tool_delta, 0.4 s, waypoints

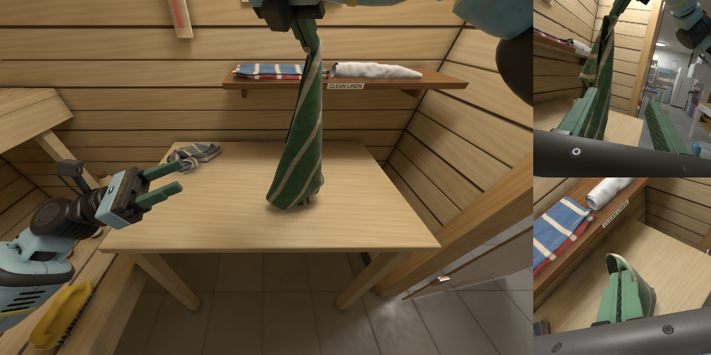R 76 31 395, 50 65 57, 75 0 -66, 2. L -179 229 259, 92 -26 30, 31 1 -95, 59. Base. Head 0 42. Camera 1263, 0 67 74, 100 0 0

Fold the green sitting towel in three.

R485502509495500505499 L500500500 E499500
